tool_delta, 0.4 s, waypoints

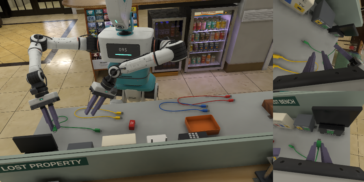R -433 673 652, 29 83 -48, -96 24 -18, 19. L -272 653 731, -58 78 -25, -65 -62 -44, 28. Base. Camera 762, -3 59 81, 100 5 0

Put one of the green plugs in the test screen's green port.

R517548536471507495481 L500500500499500500500 B500500500
